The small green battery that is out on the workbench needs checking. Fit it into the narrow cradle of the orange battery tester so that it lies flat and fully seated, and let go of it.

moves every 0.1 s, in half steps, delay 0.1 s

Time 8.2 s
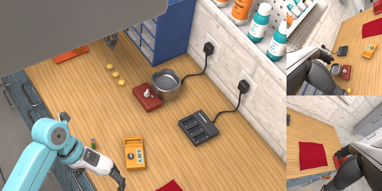C553 R482781396500600500597500477096t515488623i521606624m504606625e422757342 L472770508500600500403500523096t515512623i521394624m504394625e413766559

hold
Lm500502500
Li498500500m500519499
Li496500500m500544485
Li495500500m501555462
Lm502542456
Li498500500m502518468
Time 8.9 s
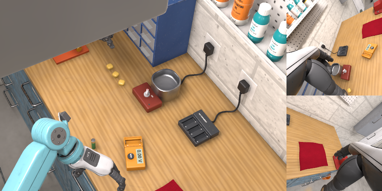C553 R482781396500600500597500477096t515488623i521606624m504606625e422757342 L472770508500600500403500523076t515512623i517395624m505447600e413766559

hold
Lm500501494
Li500501500m500500496
L498508488504502499500t500494501i500506501
L493520471510504496500t500489501i500511501m500500498
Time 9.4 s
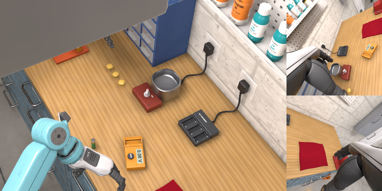C553 R482781396500600500597500477096t515488623i521606624m504606625e422757342 L472770508500600500403500523071t515512623i516396624m506456575e413766559

L490534449517510495500t500488501i499515501
L487546431527514494500t500487500i500514500
L485554419531514491500t500488500i500513500e570522454
L484558415531516489500t500487500i500512500e565508451
L482560416531516489500t500487500i500513500e563496449
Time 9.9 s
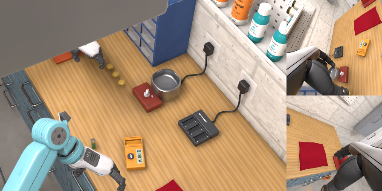C553 R483781396500600500597500477096t515488623i521606624m504606625e422757342 L470782492507597521406500533041t515493624i516417625m506456574e425771552

L480562416530516487500t500488500i500511500e565492441
L483564418530516487500t500490500i500505500e568490430
L485566421530516487500t500501500i500501500e566488420
L488566425530516485500t501492499i501512498m500500499e563484411
L487568431528518483500t500499500i500502500m500500501e554482408
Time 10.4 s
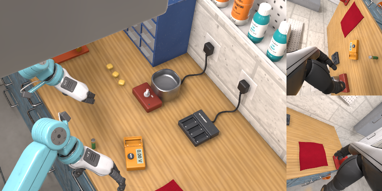C553 R482781396500600500597500477096t515488623i521606624m504606625e422757342 L466798471524586546411500546023t515481624i516428625m506456574e442769534

L488568437528518483500t500496500m500500501e547476403
L491568443528516483500t500487497i501510497m500500499e540468394
L494568450528516483500t499499500i499499500m500500499e531466392
L495568458527516481500i499497501m501500500e523476389
L501568467525516482500m500500501e513488393
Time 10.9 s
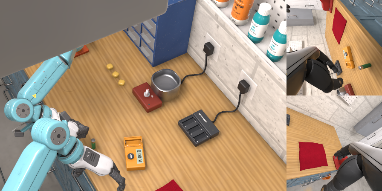C553 R482781396500600500597500477096t515488623i521606624m504606625e422757342 L464815456545566561420500559011t515472623i516436624m506457573e455762507

L504566477525516480500e506494400
L508560489521514482500i500499500e500510423
L510556498514510488500e499524456
L511548506
L511532508502502500500
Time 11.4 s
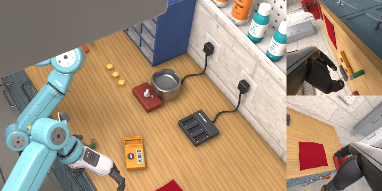C553 R482781396500600500597500477096t515488623i521606624m504606625e422757342 L467831453561545565427500568018t515476624i515430626m506456574e456763484

L507516507
hold
hold
L500502500
L503506504
L506512509
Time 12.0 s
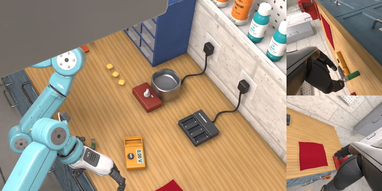C553 R482781396500600500597500477096t515488623i521606624m504606625e422757342 L468834454561545565427500569018t515476624i515430626m506456574e456766484

L506516513
L508518515
L510518515498500500500
L512516514
L510512513
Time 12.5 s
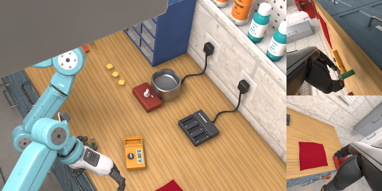C553 R482781396500600500597500477096t515488623i521606624m504606625e422757342 L470838457561546565427500569018t515476624i515430626m506456574e456768487

L505506507
L503502504
hold
hold
Lt501497500i500503500
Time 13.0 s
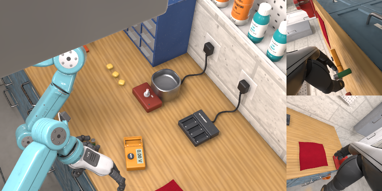C553 R482781396500600500597500477096t515488623i521606624m504606625e422757342 L472840459561546564427500569018t515476624i515430626m506456574e456768488

Lt501495500i500505500
Li500505500
Lt500496500i500506500
Lt500496500i500506500
Li500506500
Lt500496500i501506500
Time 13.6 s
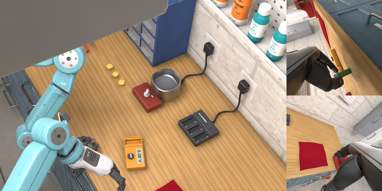C553 R482781396500600500597500477096t515488623i521606624m504606625e422757342 L472840459561546564427500569008t515470624i515438626m506457574e456768489

Lt500496500i501506500
Lt500496500i501506500
Lt500498499i500504498
Lt500494498i501507497m500500498
Lt501490496i502510495m500500497
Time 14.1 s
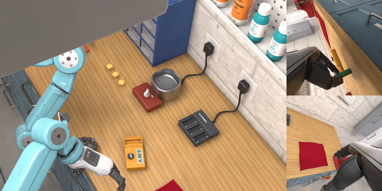C553 R482781396500600500597500477096t515488623i521606624m504606625e422757342 L472840459561546564427500569003t515468625i516443626m506457574e456768488

Lt501489497i502509497m500500497
Lt501489497i501510497m500500497
Lm500500497
Lm500500497
hold
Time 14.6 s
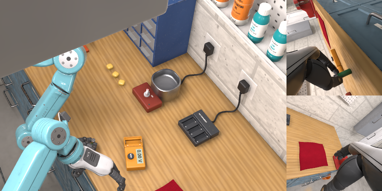C553 R482781396500600500597500477096t515488623i521606624m504606625e422757342 L472840459561546564427500569002t515467624i516444626m506456570e456768488

L500498500m500500497
L502486500498502502500
L506472501493504505500e502460522
L513464504486510514500m500500497e497446559
L519466507481514521500e488458603
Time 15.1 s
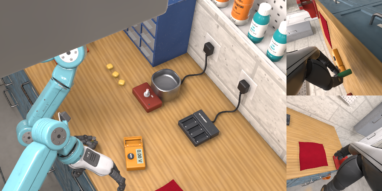C553 R482781396500600500597500477096t515488623i521606624m504606625e422757342 L473836459561550561429500570002t515467624i516444626m506456566e457764491

L526470508478516524500e477476631
L530474509476518526500m500499498e463486636
L534478509478520526500e454498627
L538482508480520526500e449506611
L542486511480518528500e451498587
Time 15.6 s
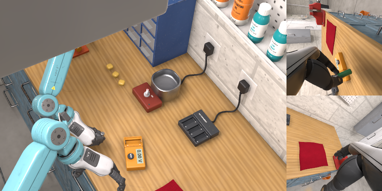C553 R482781396500600500597500477096t515488623i521606624m504606625e422757342 L480830460554574540441500581002t515467624i516444626m506455563e449758522

L544490511480518529500e458490564
L548494510480518529500e467492546
L548496510482518529500e478496528
L546500509485518531500e491496509
L546500509484518529500e498498502
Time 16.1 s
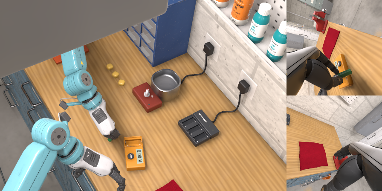C553 R482781396500600500597500477096t515488623i521606624m504606625e422757342 L491829462536591519455499589002t515467624i516444626m506455563e440757537

L544504507486516529500e507508493
L544508507488516528500e514528486
L541510505489516530500e519536479
L538514508489518532500
L537514504489518532500
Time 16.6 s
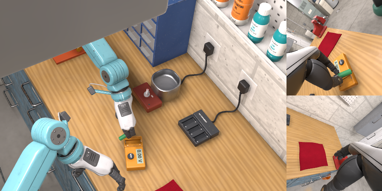C553 R482781396500600500597500477096t515488623i521606624m504606625e421757342 L502831464512599505469499595002t515467624i516444626m506455563e442761534

L533516503489518532500
L525518504491518530500
L521516503494514525500
L514516502497510519500
L508516501498506512500
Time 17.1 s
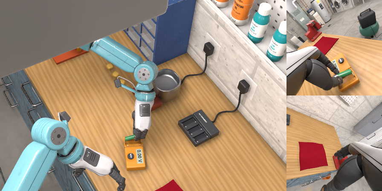C553 R482781396500600500597500477096t515488623i521606624m504606625e422757342 L508835464485599497484501599002t515467624i516444626m506455563e451772519

L504510501
hold
L500500502502500500500t503489497
hold
hold
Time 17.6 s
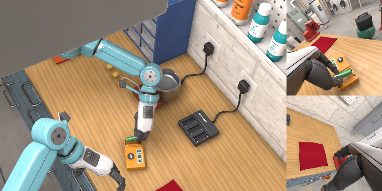C553 R482781396500600500597500477096t515488623i521606624m504606625e422757342 L509837464481598497486501599002t516467624i516444626m506455563e453775512

L502506500501500504500
L504512501500502510500
L504516499500502510500
L502516500
L500512500
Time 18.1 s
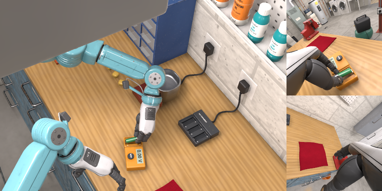C553 R483781396500600500597500477096t515488623i521606624m504606625e422757342 L509839464475597497486500599002t516467624i516444626m506455563e454777506

L500508500t501490497
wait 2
L500500500
hold
Lt500491498i501509497
Lt500496499i501504499
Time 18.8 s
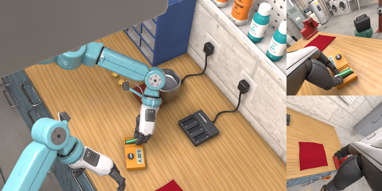C553 R482781396500600500597500477096t515488623i521606624m504606625e422757342 L509841465475597497486500599002t516467624i516444626m506455563e454779504

Lt501500500i500499500
Lt501501500
Lt501502500i500498500
Lt500502500i500498500
Lt500503500i500497500
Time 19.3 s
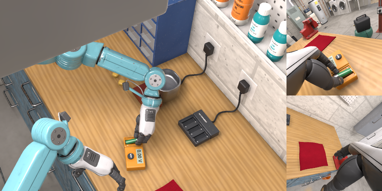C553 R482781396500600500597500477096t515488623i521606624m504606625e422757342 L509841464475597497486500599005t517468624i516442626m506455563e454779504

Lt499504500i499498500
Lt500503500
Lt500502500
hold
L500494500
L500484500
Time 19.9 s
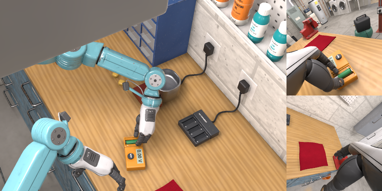C553 R482781396500600500597500477096t515488623i521606624m504606625e422757342 L509841465475597497486500599009t516472624i515440626m506455563e454778504

L500468500t500505500i500491500m500500502
L500452500t499511500i499486499m500501507
L500438502i500487499m500501505
L500428500t499505500i500492500m500501507
L500436500m500500506e500462512
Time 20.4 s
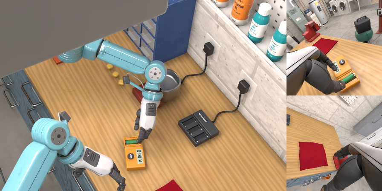C553 R482781396500600500597500477096t515488623i521606624m504606625e422757342 L509831465476597497486500599023t516481624i515428625m506456568e454773508

L500456500m500500505e499472506
L498480500e499486504
L500494500
hold
L500500500
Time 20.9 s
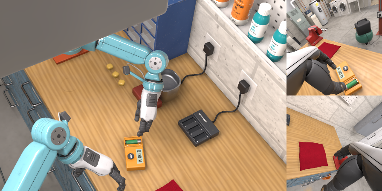C553 R482781396500600500597500477096t515488623i521606624m504606625e422757342 L509821465476597497486500599026t515482624i515425626m506456574e454767510

hold
hold
hold
hold
hold
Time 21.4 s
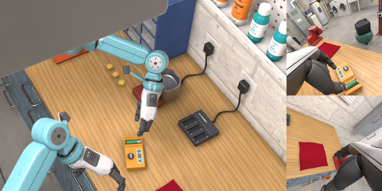C553 R482781396500600500597500477096t515488623i521606624m504606625e422757342 L509821465475597497486500599026t515482624i515425626m506456574e454767510

hold
hold
hold
hold
hold
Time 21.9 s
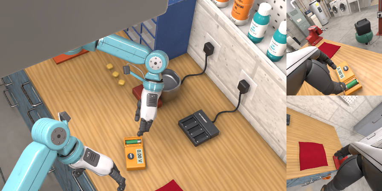C553 R482781396500600500597500477096t515488623i521606624m504606625e422757342 L509821465475597497486500599026t515482624i515425626m506456574e454767510

done
